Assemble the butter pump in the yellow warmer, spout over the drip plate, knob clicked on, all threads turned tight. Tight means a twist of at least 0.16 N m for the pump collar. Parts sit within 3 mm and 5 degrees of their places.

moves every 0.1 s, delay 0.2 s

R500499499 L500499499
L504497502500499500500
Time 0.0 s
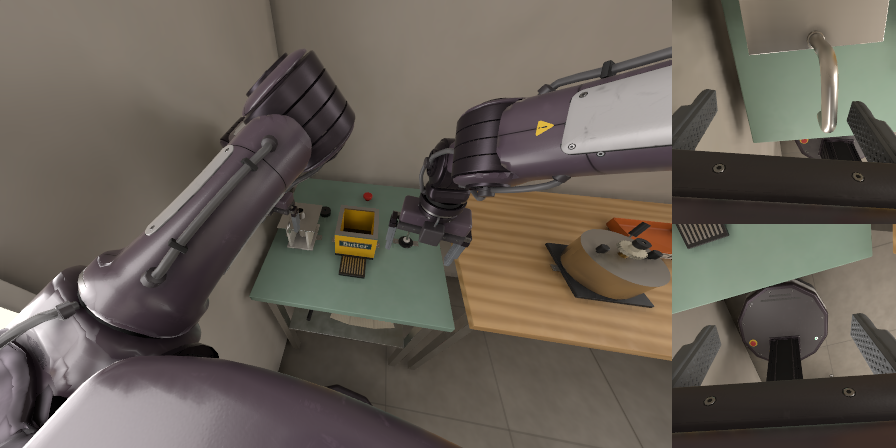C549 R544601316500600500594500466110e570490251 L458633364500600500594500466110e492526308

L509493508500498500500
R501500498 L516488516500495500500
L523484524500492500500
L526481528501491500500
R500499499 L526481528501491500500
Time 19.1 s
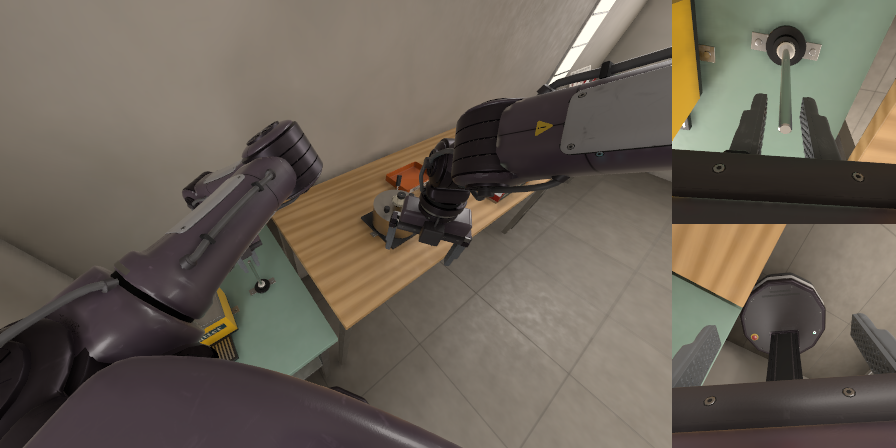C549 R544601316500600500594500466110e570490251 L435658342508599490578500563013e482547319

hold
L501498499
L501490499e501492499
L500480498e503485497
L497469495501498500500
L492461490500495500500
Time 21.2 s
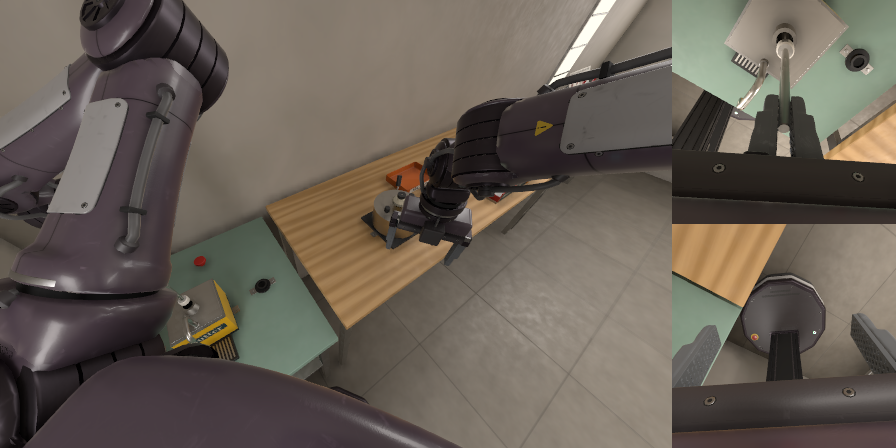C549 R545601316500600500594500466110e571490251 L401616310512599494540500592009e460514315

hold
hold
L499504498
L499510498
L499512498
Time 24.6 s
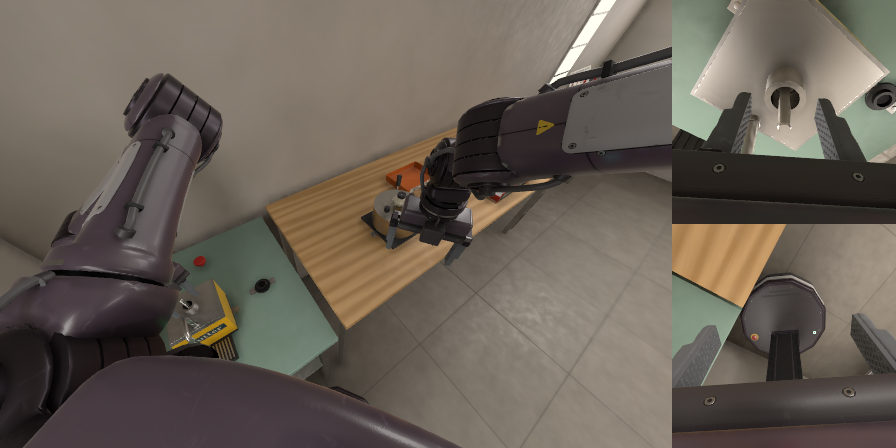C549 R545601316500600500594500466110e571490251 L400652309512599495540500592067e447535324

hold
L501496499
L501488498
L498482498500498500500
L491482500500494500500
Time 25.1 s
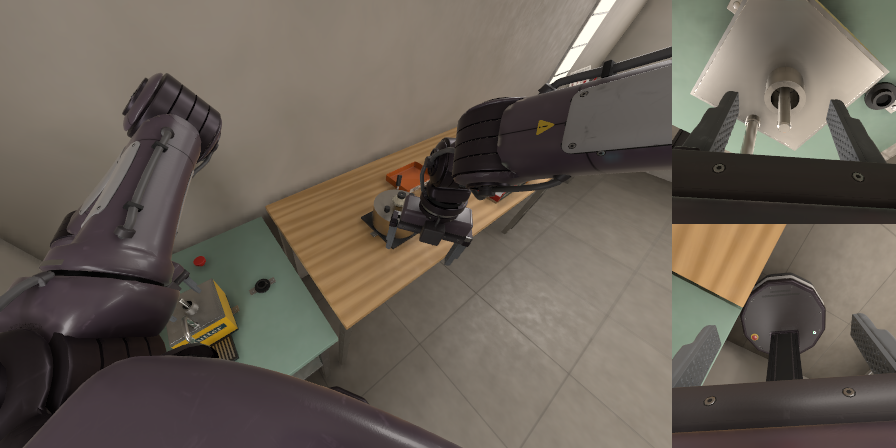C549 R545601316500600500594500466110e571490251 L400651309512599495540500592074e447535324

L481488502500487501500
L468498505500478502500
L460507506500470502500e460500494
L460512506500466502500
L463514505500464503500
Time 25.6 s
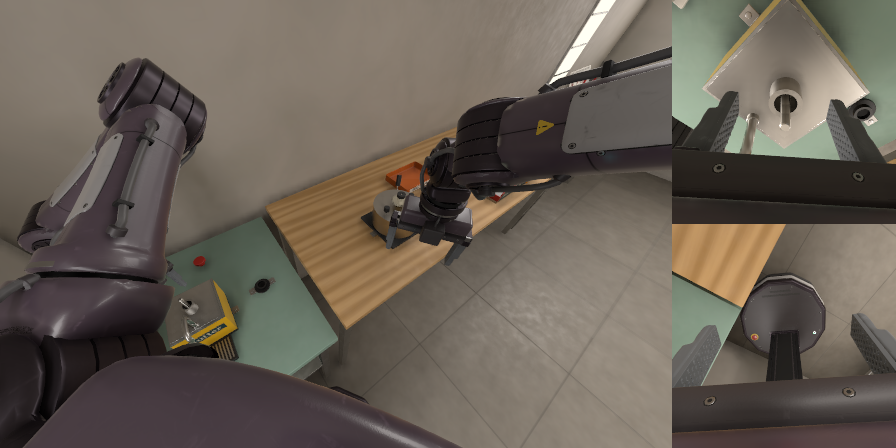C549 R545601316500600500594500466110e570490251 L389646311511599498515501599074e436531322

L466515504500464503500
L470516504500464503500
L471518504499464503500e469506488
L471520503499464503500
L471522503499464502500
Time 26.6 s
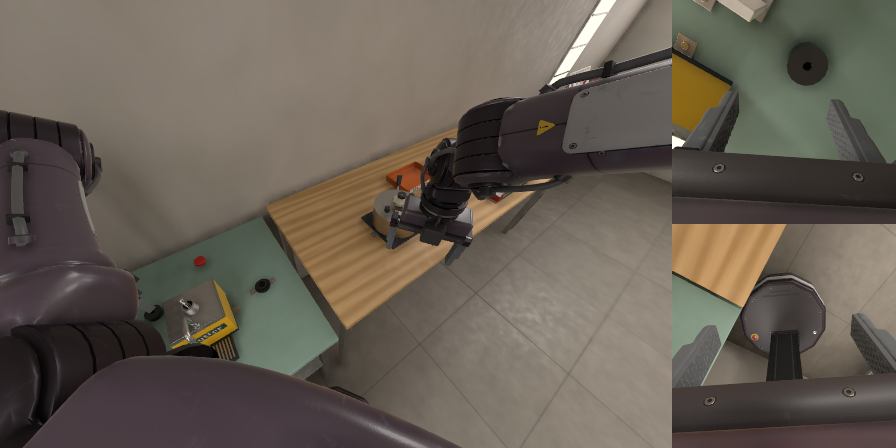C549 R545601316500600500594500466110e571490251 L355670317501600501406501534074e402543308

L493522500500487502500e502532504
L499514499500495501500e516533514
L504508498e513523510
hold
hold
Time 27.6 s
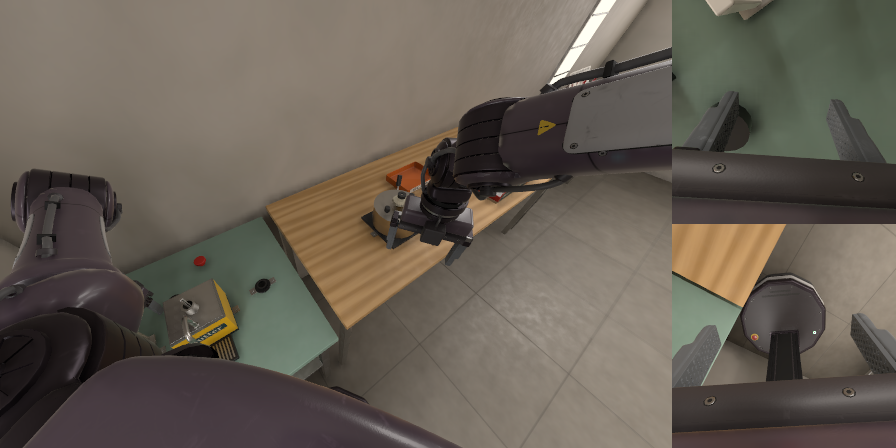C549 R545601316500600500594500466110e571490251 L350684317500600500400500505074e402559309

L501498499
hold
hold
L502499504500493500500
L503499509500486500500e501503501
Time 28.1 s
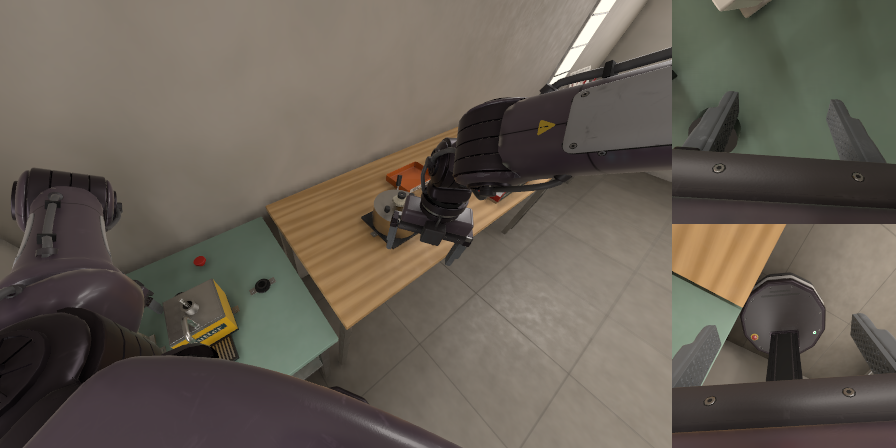C549 R545601316500600500594500466110e571490251 L351684317500600499400500505074e403558309

L507498513500478500500e506504505
L513499514500471500500e508502507
L519499514501468500500e510495507
L524499513501468501500e514492510
L529498511500477501500e520495515
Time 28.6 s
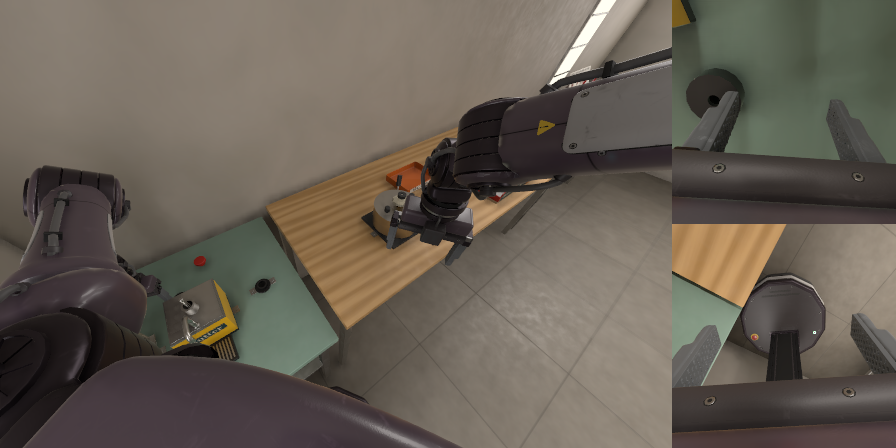C549 R545601316500600500594500466110e571490251 L356684324500600500407500462074e406558311

L531500508500487500500e525500516
L522508504500494500500e518512511
L511516501e510520504
L504517500e505521500
L501514499e506522500
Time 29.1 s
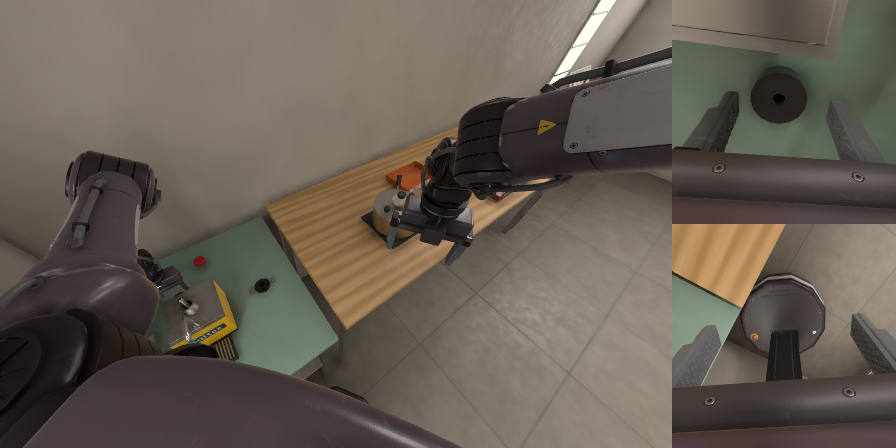C549 R545601316500600500594500466110e570490251 L367687329500600500419500441074e415560318

L501506499
hold
hold
hold
L500499498500500500460
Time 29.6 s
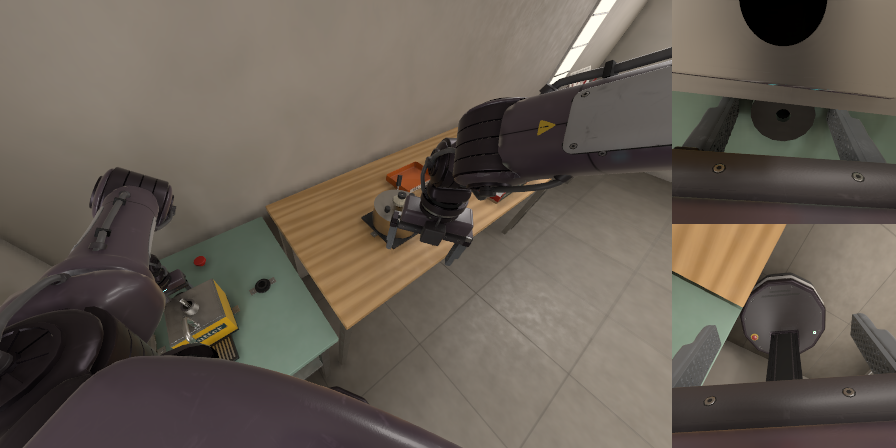C549 R545601316500600500594500466110e571490251 L368691329500600500419500441074e417565318

L500499498500500500460
L500499499500500500460
hold
L501499498500500500460
L501499498500500500460
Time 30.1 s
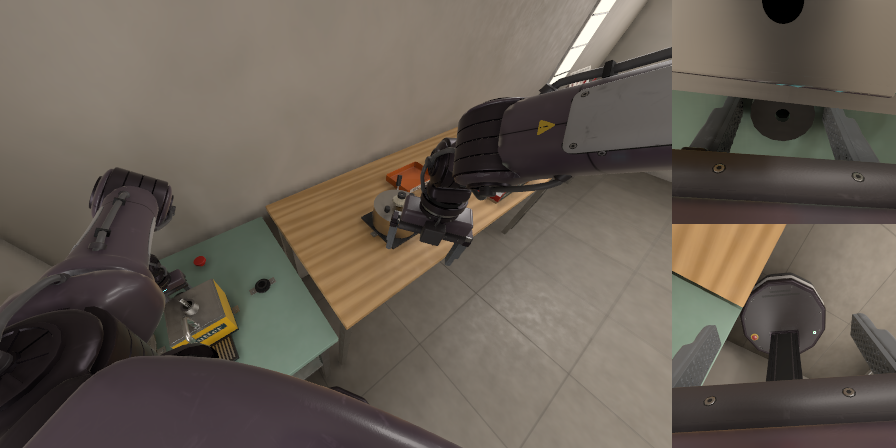C549 R545601316500600500594500466110e571490251 L368691329500600500419500441059e417565318

L501497499500500500490
L501489499500500500490e505496503
L501478498500499500490e510492507
L504466498500498500500
L506456496500496500500
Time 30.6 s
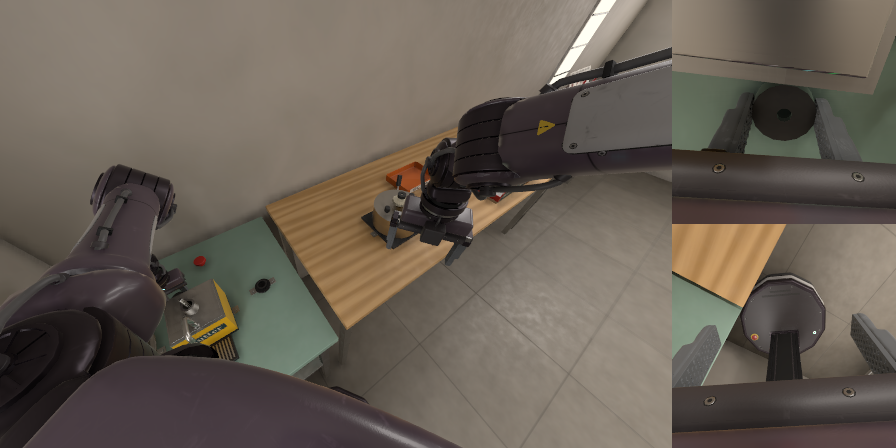C549 R545601316500600500594500466110e571490251 L368687328500600499420500440049e420563319

L510450493500494500500
L514449490500493500500
L519450488500492500500
L523452485500492499500
L527455483500492499500e525460497
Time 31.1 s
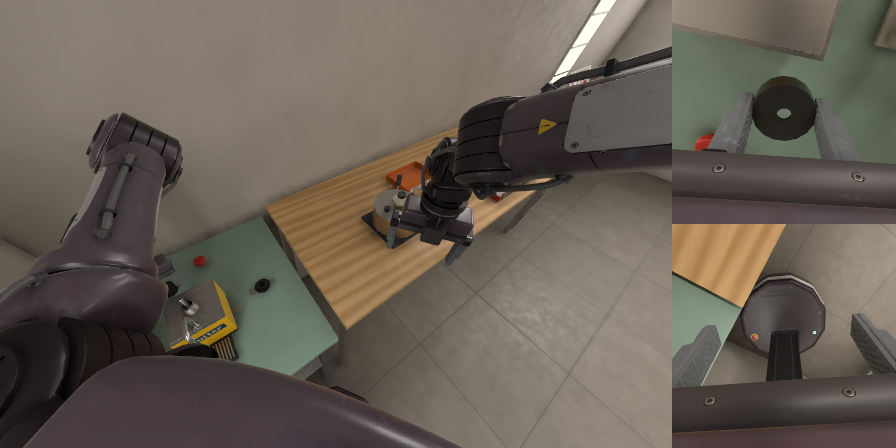C549 R545600316500600500594500466110e571490251 L374661325499600500427500432049e431542323

L530458481499491500500e528461494
L533462478499492500500
L535467477500493500500
L535476478500494499500
L530486481499496499500
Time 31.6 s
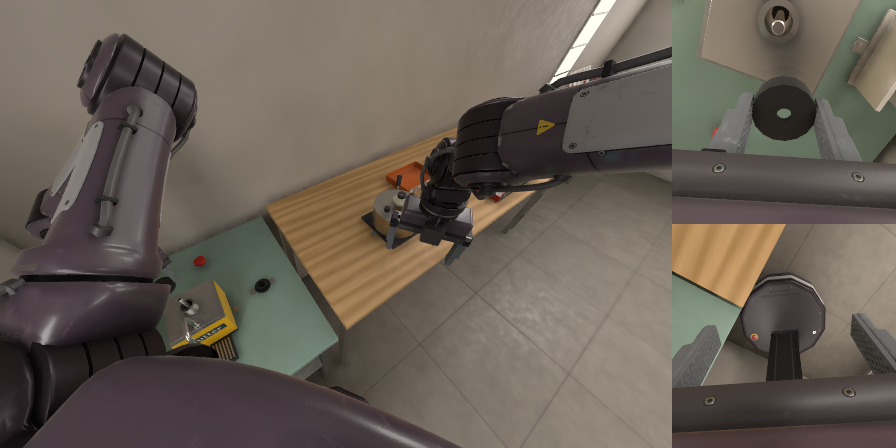C549 R545601316500600500594500466110e571490251 L390639315500600500438500421049e448522320

L520500487499498500500
L509509493500499500500
L503508497
hold
hold
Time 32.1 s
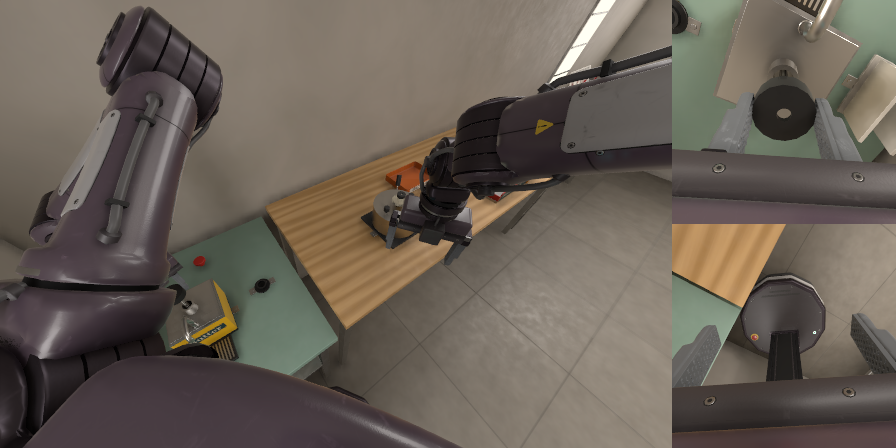C549 R544601316500600500594500466110e570490251 L399638310500600500442500419049e455520319

hold
hold
hold
L500506499
L500512500
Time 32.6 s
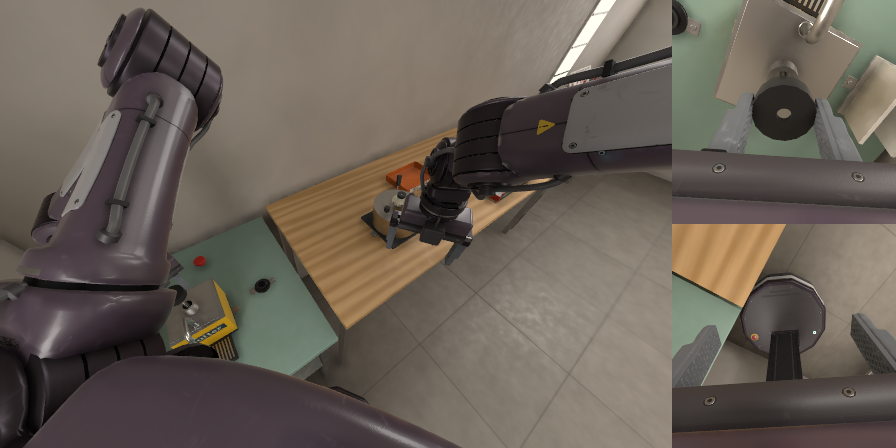C549 R545601316500600500594500466110e570490251 L399639310500600500442500419049e455520319

L500514500
L500511499
L501506498
hold
hold
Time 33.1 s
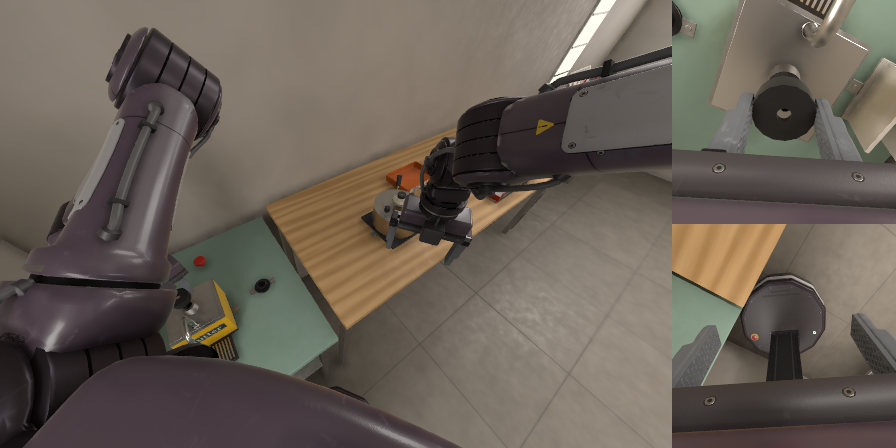C549 R545601316500600500594500466110e571490251 L399645310500600500441500419049e453524321

hold
hold
L500500499
L500501499
L501502499
L501504499
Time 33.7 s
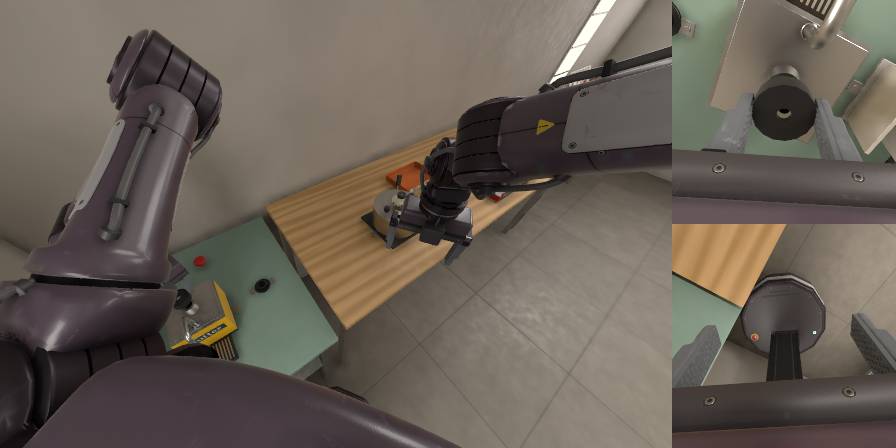C549 R545601316500600500594500466110e570490251 L399645310500600500442500419049e452525321

L501505499
L500504499
L500504498
L501505498
L501505498
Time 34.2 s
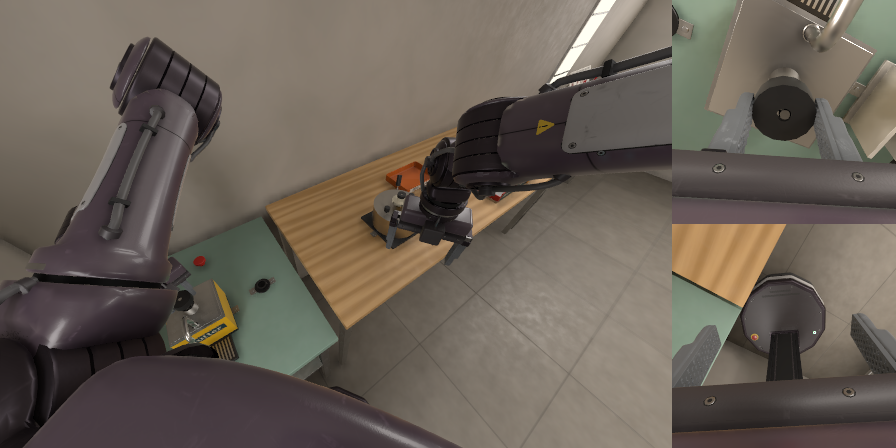C549 R545601316500600500594500466110e571490251 L399648310500600500442500419049e451527322

L501504499
L501504499
L500505499
L500505499
L501505498
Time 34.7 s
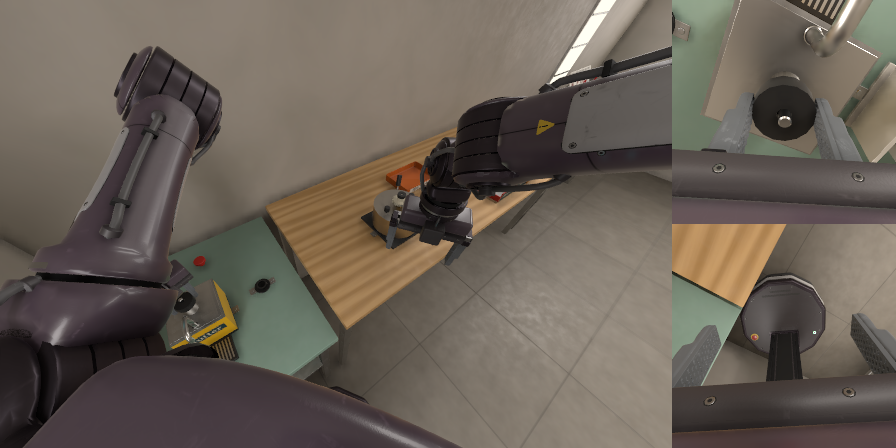C549 R545601316500600500594500466110e571490251 L400651310500600500442500419049e450529323

L501504498
L501504499
L501503499
hold
hold
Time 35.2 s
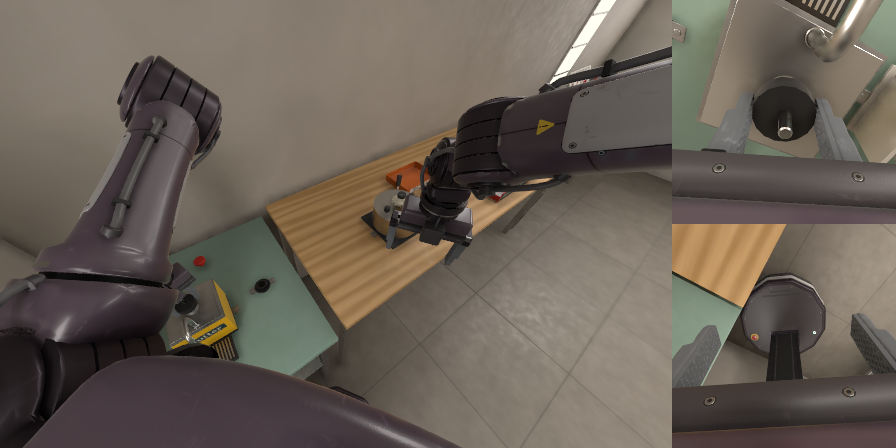C549 R545601316500600500594500466110e571490251 L399654310500600500442500419048e449531323

hold
L500499499
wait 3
L500500499500511500507
L501501499500524500500
L501501499501537500500
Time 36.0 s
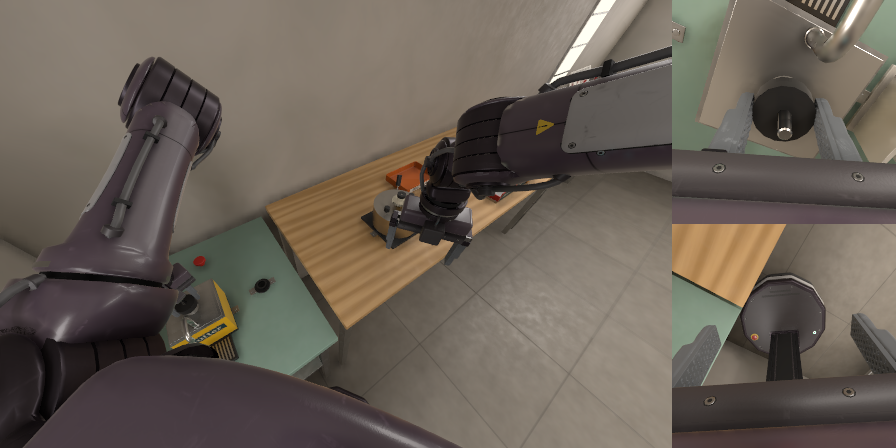C549 R545601316500600500594500466110e570490251 L399654310500600500440500420048e449531323

L501501499500548500500
L501501499500554500500
L501501499500555500500
L500501499500556500500e510517502
L500501499500556500500
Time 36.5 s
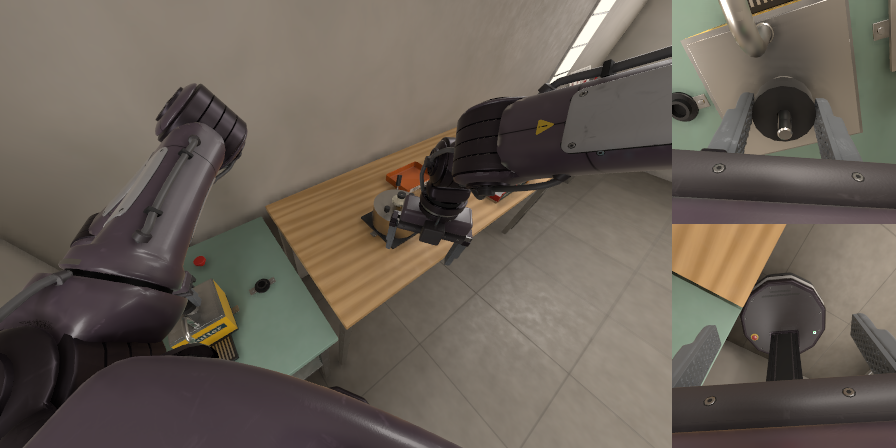C549 R545601316500600500594500466110e570490251 L399654310500600500400500499049e457540325

L501501499500556500500
L501501499500556500500
L501501499500556500500
L501501499500556500500
L501501499500556500500e508516500
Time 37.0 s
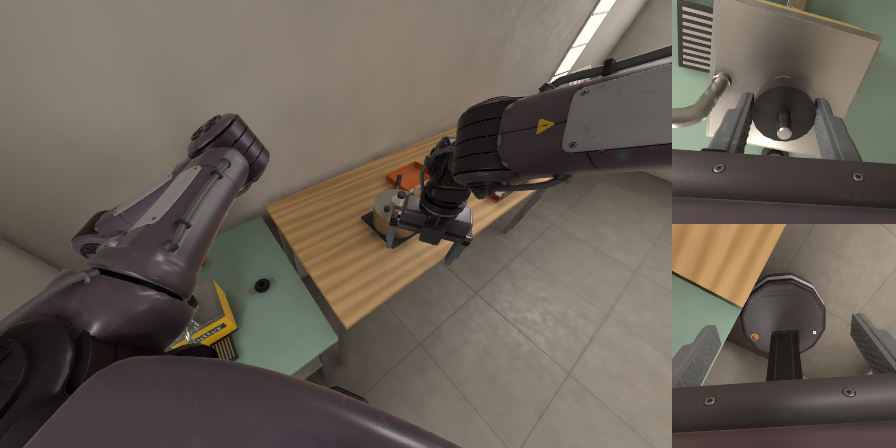C549 R545600316500600500594500466110e570490251 L399654310500600500440500580049e461547326

L501501498500556500500
L501501498500554500500
L501501498499551500500e503502500
L501501498500540500500
L500501498500527500500e501501500
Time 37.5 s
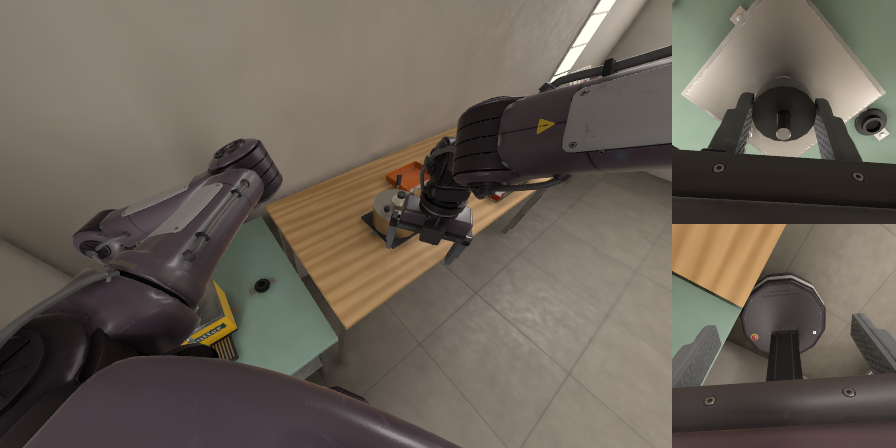C549 R545600316500600500594500466110e570490251 L399654310500600500546500589049e464556325

L500500498500514500500
L500500498500505500500
hold
hold
L501500498500500500510
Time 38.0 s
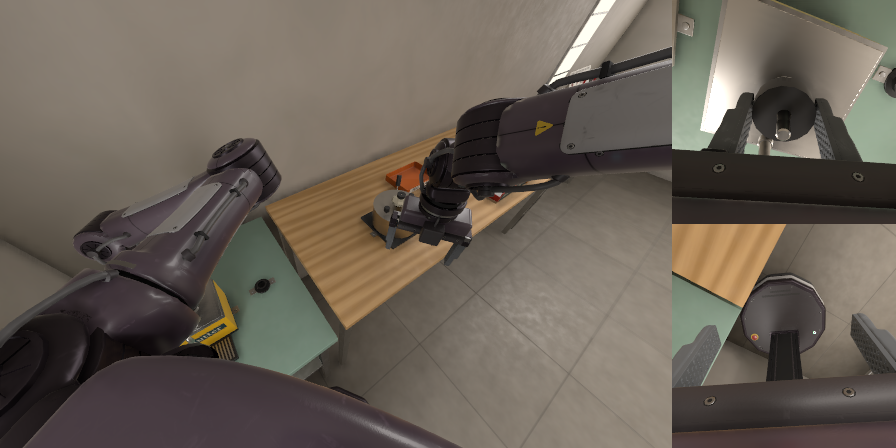C549 R544601316500600500594500466110e570490251 L399654310500600501567500575049e464556325

L501500498500500500509
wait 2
L500500499
hold
L501499499500494500500
L501499498500482500500
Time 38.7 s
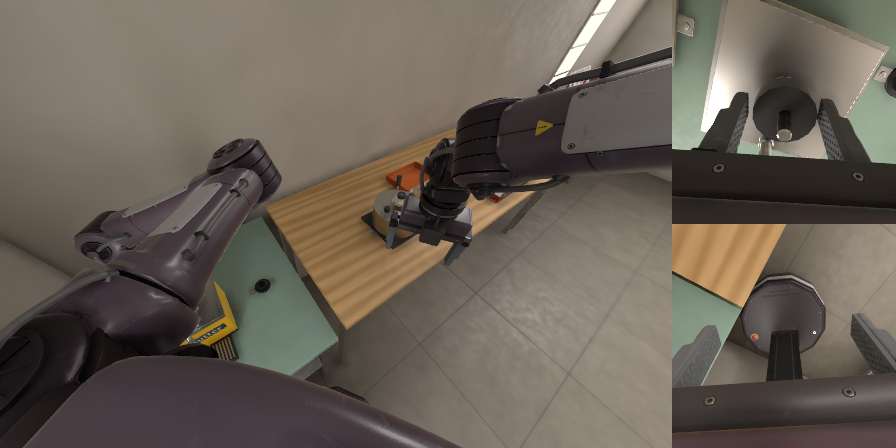C549 R545601316500600500594500466110e570490251 L399655310500600500567500575058e464556325

L501499498500468500500
L500499498500455500500
L500499498500446500500e493482501
L500499499500443500500
L500498499500443500500
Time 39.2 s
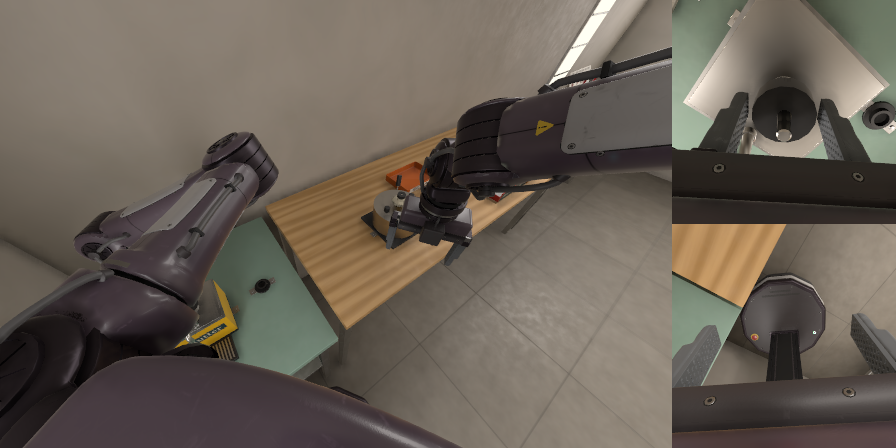C549 R545601316500600500594500466110e570490251 L399655310500600500527500596058e463553326

L501498499500442501500e493481499
L501499499500442500500
L501499498500443500500
L500499498500443500500
L500499499500442501500e487480496
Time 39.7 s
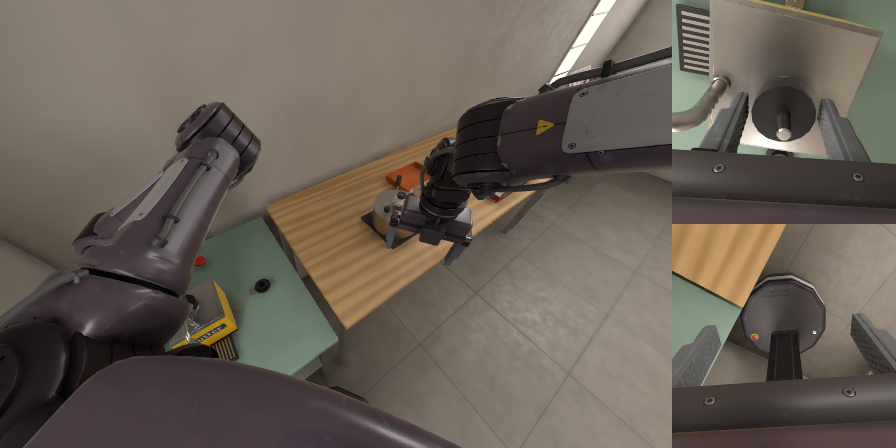C549 R545601316500600500594500466110e570490251 L399655310500600500420500561058e456541325

L500499499500442501500
L501499498500442500500
L501499498500443500500
L501499499500443500500
L501499499500442500500
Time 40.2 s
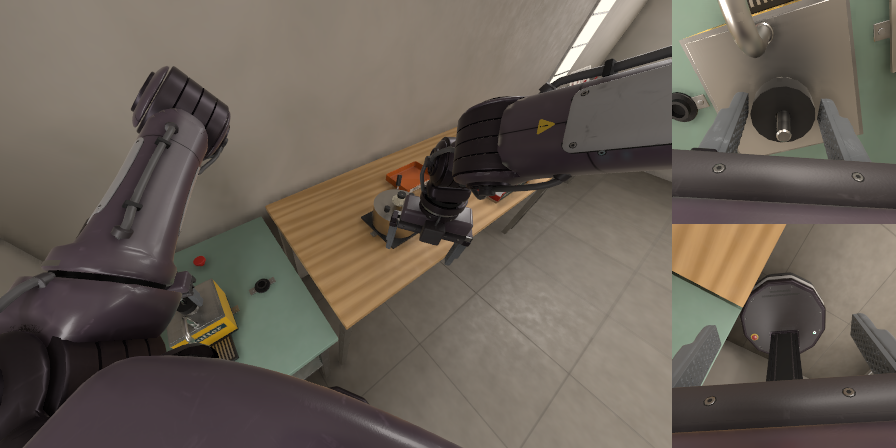C549 R545600316500600500594500466110e571490251 L399654310500600500406500467058e450532324

L500499499500442501500e483482492
L500499498500443501500
L501498498500443500500
L501498498500442500500
L501499499500442500500
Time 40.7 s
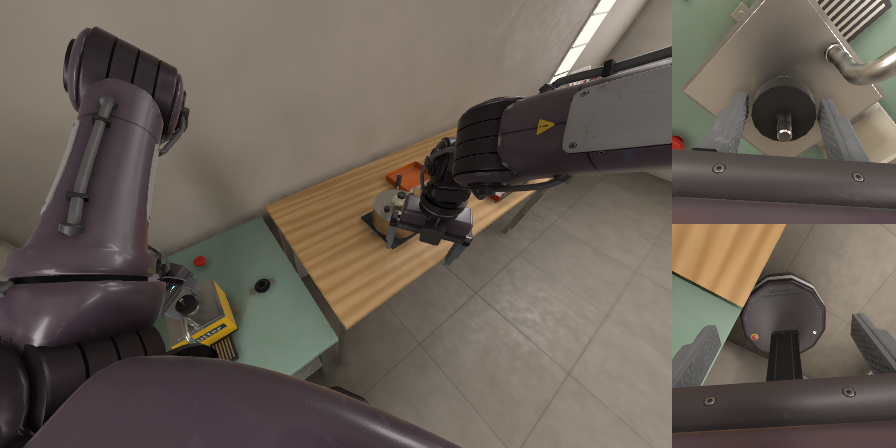C549 R545601316500600500594500466110e571490251 L399654310500600500496500400058e439522319

L500499499500443500500
L500499499500445500500
L501499499500453501500
L501499499500465501500
L501499499500479500500
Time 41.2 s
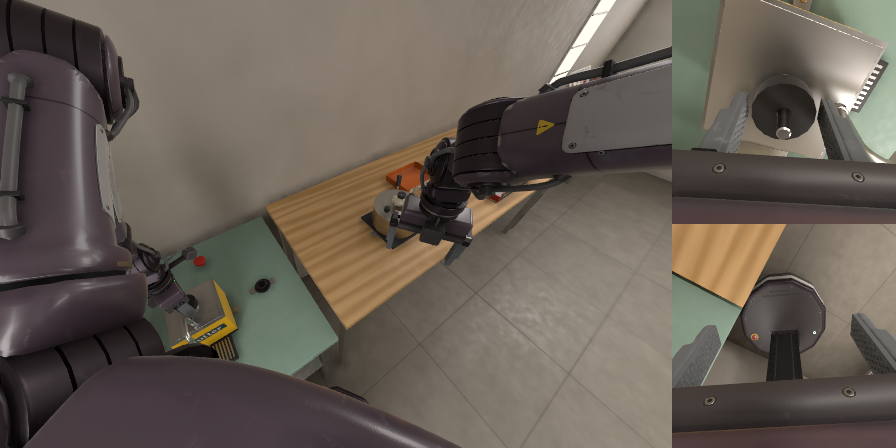C549 R545601316500600500594500466110e571490251 L400654310501600500585500448058e430515313

L500499499500491500500
L500499499
hold
hold
hold
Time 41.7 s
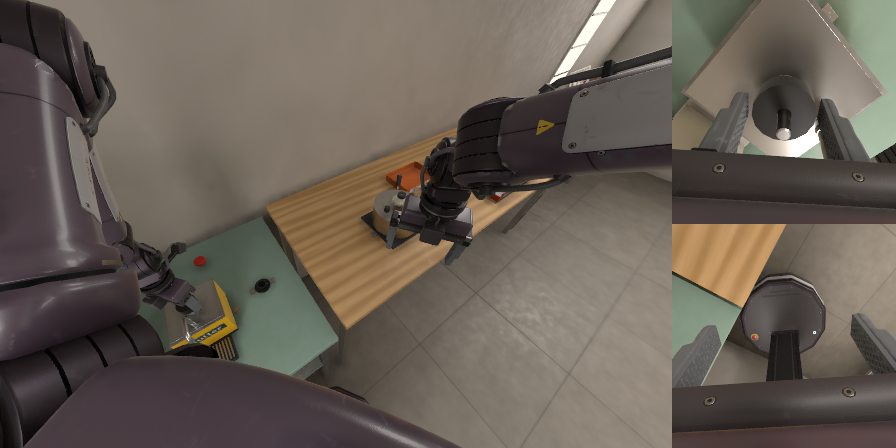C549 R545601316500600500594500466110e571490251 L400654310500600500596500472058e428514312

L500499499500501500488
hold
hold
L501499498
hold
hold
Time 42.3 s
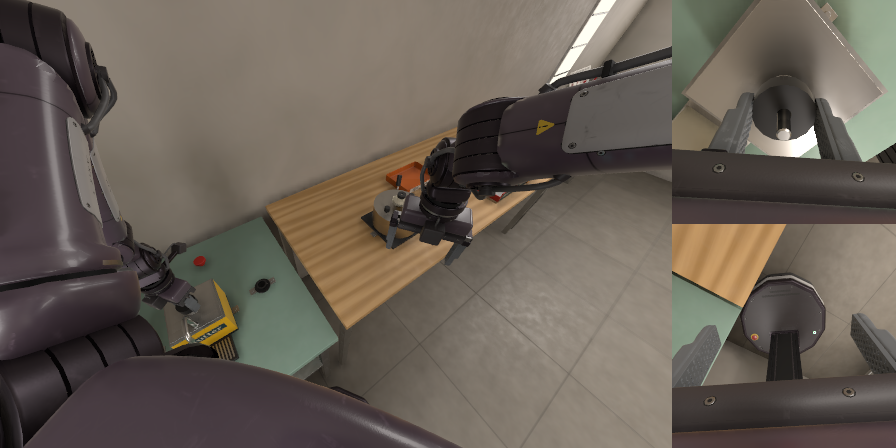C549 R545601316500600500594500466110e571490251 L400654310500600500596500471048e428514312

L501499498500501500500
L501499498500511500500
L501499498500524500500e505504504
L501499499500539500500
L500499499500551500500
L500499499500556500500
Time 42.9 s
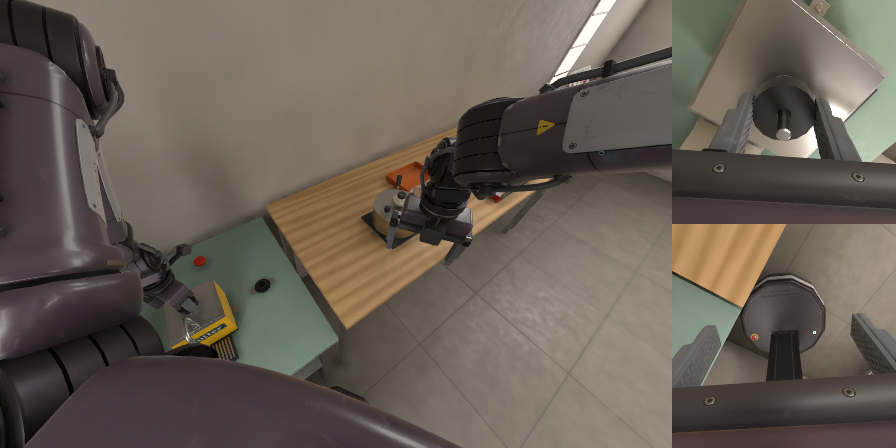C549 R545601316500600500594500466110e571490251 L400654310500600500586500448048e429515313

L501499499500557500500
L501499498500558499500
L501499498500558499500
L500499498500558500500
L500499498500557500500
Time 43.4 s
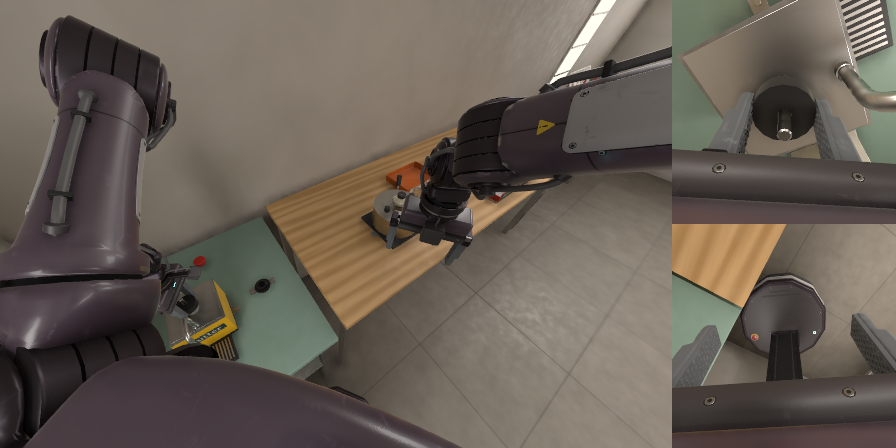C549 R545601316500600500594500466110e571490251 L400654310500600500496500400048e439522319

L500499498500557500500e516516507
L501499498500558500500
L500499498500558500500
L500499498500558500500
L500499498500558500500e514517504
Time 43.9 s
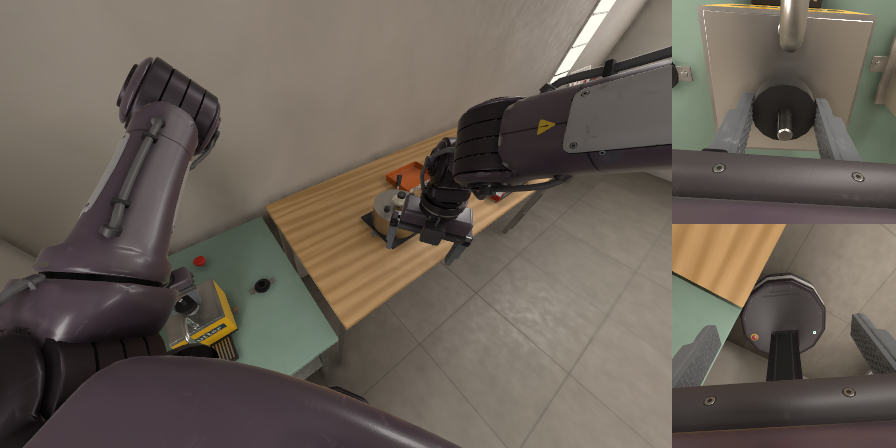C549 R545600316500600500594500466110e571490250 L400654310500600500406500467048e451533324

L500499498500557500500
L500499498500557500500
L500499498500558500500
L500499498500558500500e509517501
L499499498500558500500
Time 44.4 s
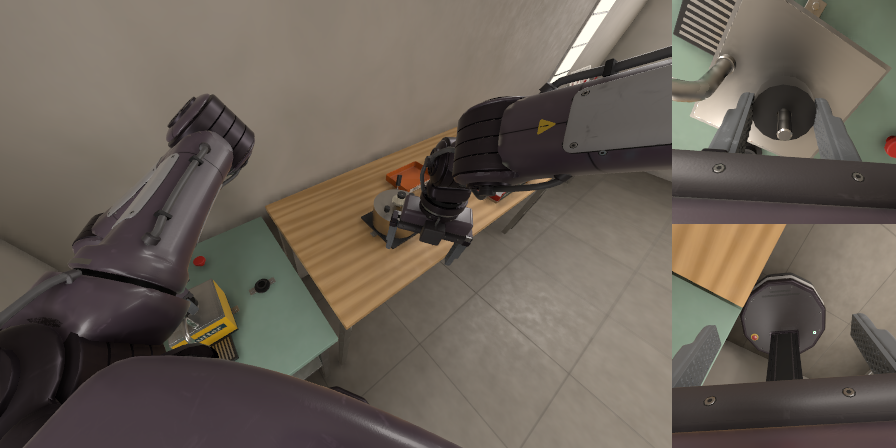C549 R545600316500600500594500466110e570490250 L400655310500600500420500560048e457541325

L499499498500557500500
L500499498500557500500
L500499499500556500500
L500499499500553500500e507514499
L500499499500542500500
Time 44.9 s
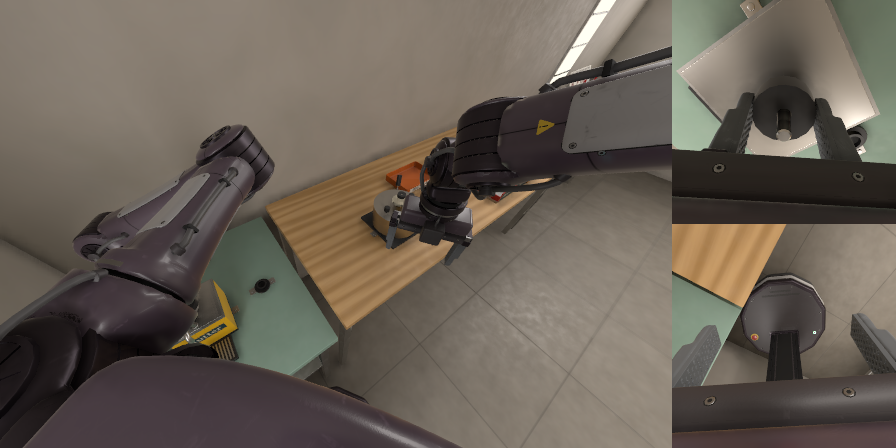C549 R545601316500600500594500466110e570490251 L400655309500600500526500597048e463553325

L500499499500529500500
L500499499500515500500
hold
hold
L500499498500500501510
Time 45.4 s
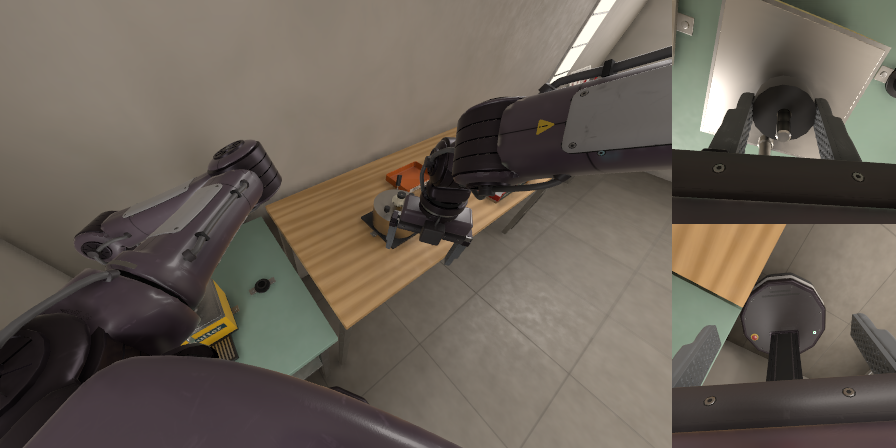C549 R545601316500600500594500466110e570490251 L399655310500600500567500575048e464557325

hold
hold
L500499498500499500500
L501499499500497500500
L501499499500488500500
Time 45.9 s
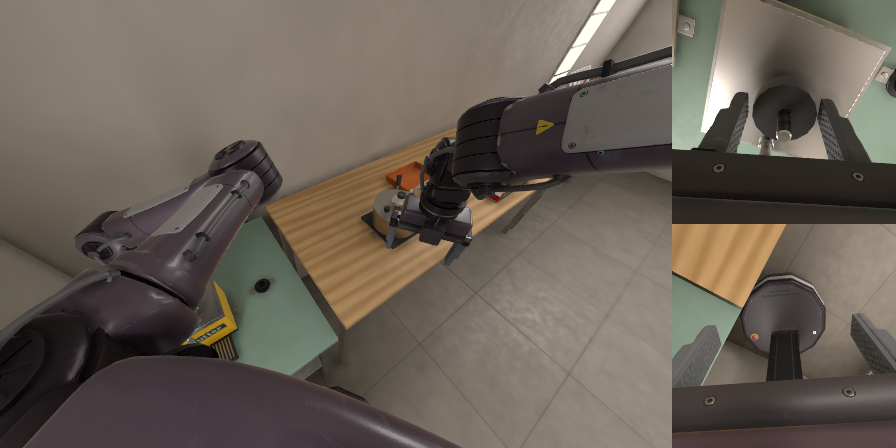C549 R545601316500600500594500466110e570490251 L399655309500600500566500575058e464557325

L501499499500476500500
L501499498500461500500e496487502
L500499498500450500500
L500499499500444500500
L501499499500443500500e491482500
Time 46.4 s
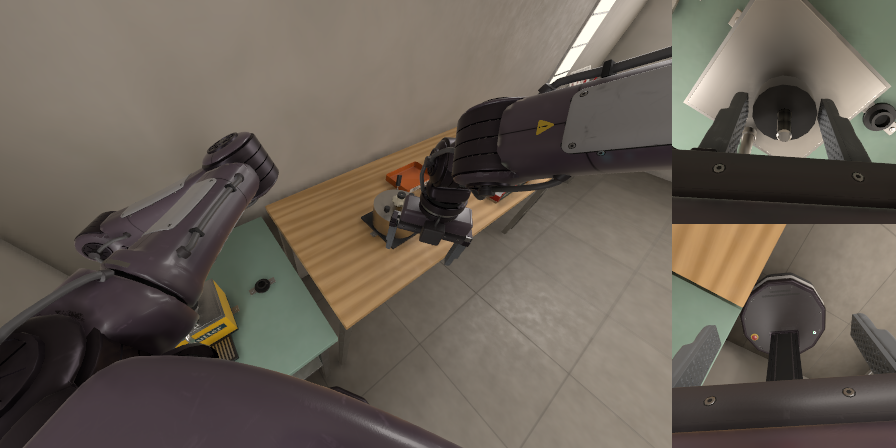C549 R545601316500600500594500466110e570490251 L399655309500600500526500596058e463554325

L501499499500442500500
L501499499500442501500
L500498498500443501500e491480499
L501499498501442500500
L501499499501442500500
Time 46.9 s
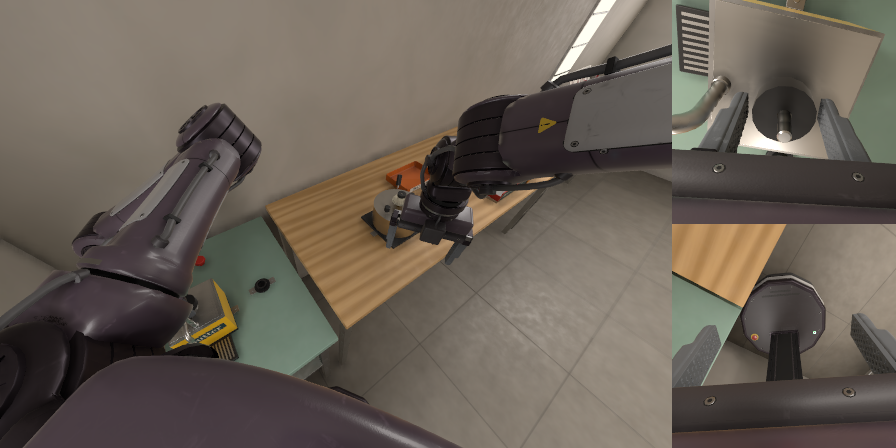C549 R545600316500600500594500466110e570490251 L399655309500600499420500560058e457542326

L500499499500442500500
L500499499500442500500
L501499498500443500500e486481495
L501499498500443500500
L501499499500442500500
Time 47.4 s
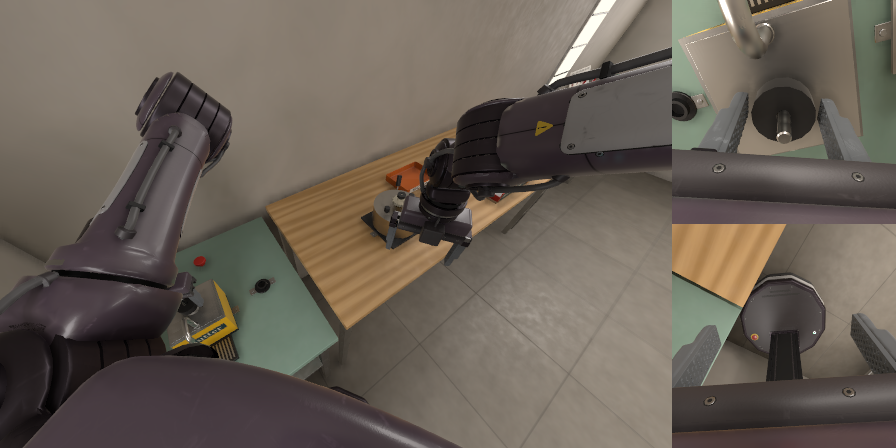C549 R545601316500600500594500466110e571490251 L399655309500600500410500456058e449532324

L500499499500442501500
L501499499500443500500e484482492
L501499499500444500500
L500499498500447500500
L501499498500458500500
